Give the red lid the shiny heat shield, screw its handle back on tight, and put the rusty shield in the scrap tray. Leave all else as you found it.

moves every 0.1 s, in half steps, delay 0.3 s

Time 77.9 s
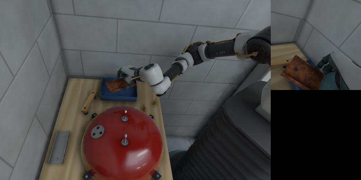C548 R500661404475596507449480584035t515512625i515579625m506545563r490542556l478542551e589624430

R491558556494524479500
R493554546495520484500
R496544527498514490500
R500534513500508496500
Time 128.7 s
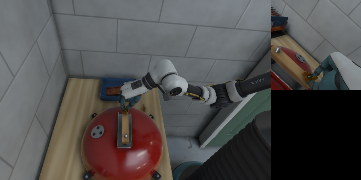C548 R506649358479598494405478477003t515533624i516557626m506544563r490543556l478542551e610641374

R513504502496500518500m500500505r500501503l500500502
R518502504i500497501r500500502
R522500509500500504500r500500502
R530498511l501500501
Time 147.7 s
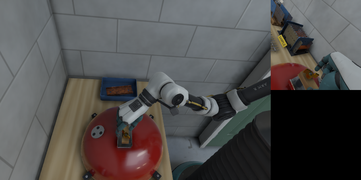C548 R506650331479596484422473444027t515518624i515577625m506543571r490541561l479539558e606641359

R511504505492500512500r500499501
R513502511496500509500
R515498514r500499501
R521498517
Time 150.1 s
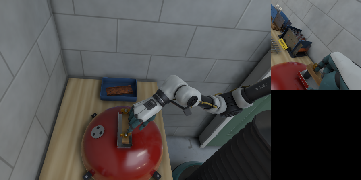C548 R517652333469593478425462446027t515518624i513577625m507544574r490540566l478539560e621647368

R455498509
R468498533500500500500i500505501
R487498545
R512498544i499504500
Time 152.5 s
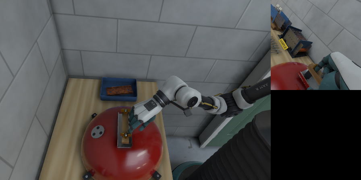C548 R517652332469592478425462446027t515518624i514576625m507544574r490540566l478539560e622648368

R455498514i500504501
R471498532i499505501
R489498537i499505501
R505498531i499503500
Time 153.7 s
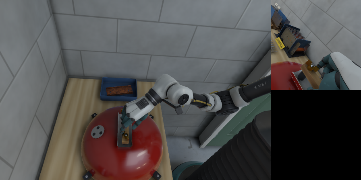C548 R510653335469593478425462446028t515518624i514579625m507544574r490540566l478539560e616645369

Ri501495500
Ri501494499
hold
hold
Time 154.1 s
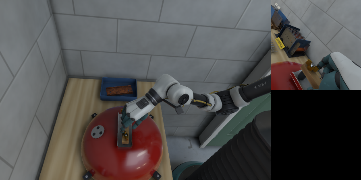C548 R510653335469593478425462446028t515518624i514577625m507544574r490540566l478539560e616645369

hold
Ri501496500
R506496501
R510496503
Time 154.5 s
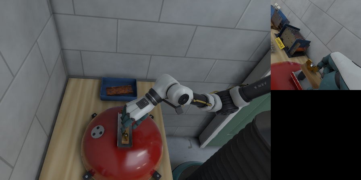C548 R510653335469593478425462446027t515518624i515575625m507544574r490540566l478539560e616645369

R514496503
R516496503
R517496502i500495500
R518498500
R519496498
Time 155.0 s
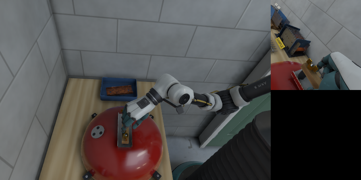C548 R511653335469593478425462446027t515518624i515576625m507544574r490540566l478539560e617645370

R519496498i501492499
R518496495
R520496492i502490499
R521496490i502488499
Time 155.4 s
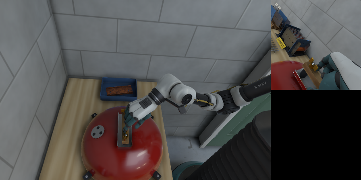C548 R513653336469593478425462446028t515518624i514579626m507544574r490540566l478539560e619646371

R520496487i503487499
R519496485
R520496483i504486499
R520496478i504485498
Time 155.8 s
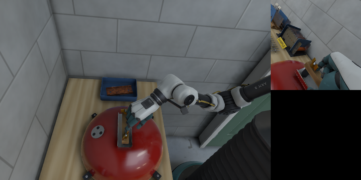C548 R515653336469593478424462447029t515518624i513580625m507544574r490540566l478539560e620647370

R519496476i504484498
R518496473
R519496471i505485498
R518496469i505485498
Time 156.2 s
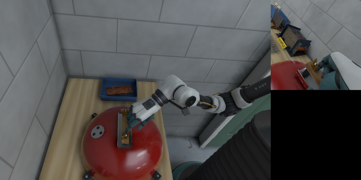C548 R516653335469593479424462448029t515518624i513579625m507544574r490540566l478539560e621648368

R515496465
R504494495500500500500 B500500500
Ri505488499
R508496497
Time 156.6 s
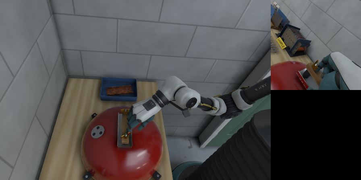C548 R516653334468593479423462449027t515518624i514576625m507544574r490540566l478539560e622648365

Ri503494499
Ri503495499
Ri503497500
Rt500494500i503504501
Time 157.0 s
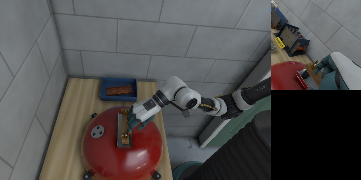C548 R516652334468593480422463450024t515518624i516569625m507544574r490540566l478539560e621648366

R508500497t500485501i503516502
R506500501t500486500i503519501
R497496505i503520500
R489486508i502517499
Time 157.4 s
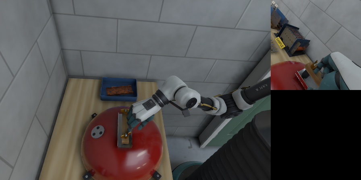C548 R516652334468593480422462450025t515517624i517571625m507544574r490540566l478539560e621648366

R488464505502500501500i502517498
R493442510504506502500i501518498
R502430528507518504500i497502499
R511428550509528504500i495494500
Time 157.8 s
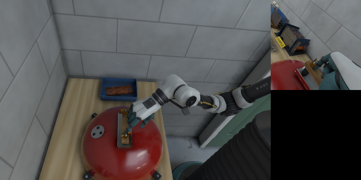C548 R516652336469593480423463449045t515504624i519583627m507544574r490540566l478539560e621647370

R516432563507536504500
R516436568504540502500i498495500
R511442568498540499500
R509444567495538497500
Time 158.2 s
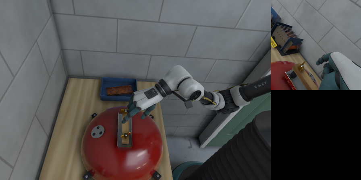C548 R515640342465593487418463456052t515503624i517596625m507544574r490540566l478539560e618645371

R509450563495532497500
R509454558494526499500
R509464545496518500500
R507474530498510499500
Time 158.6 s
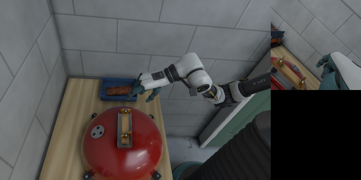C548 R517629356463593496409463479049t515503624i515591625m507544574r490540566l478539560e617643379

R505486513
hold
hold
hold
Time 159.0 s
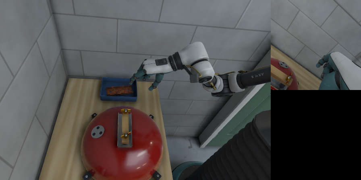C548 R519622366463593498407463493049t515503624i515591625m507544574r490540566l478539560e616638390

hold
hold
hold
hold
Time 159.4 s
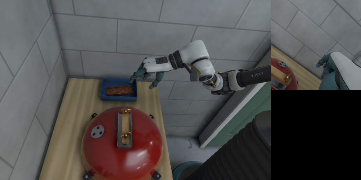C548 R519621367463593498407463493049t515503624i515591625m507544574r490540566l478539560e616637391

hold
hold
hold
hold
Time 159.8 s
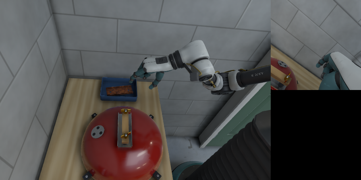C548 R519622367463593498407463493049t515503624i515591625m506544574r490540566l478539560e616637391

hold
hold
hold
hold
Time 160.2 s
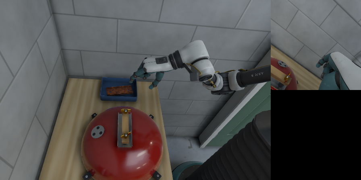C548 R519622367463593498407463493049t515503624i515591625m507544574r490540566l478539560e616637391

done
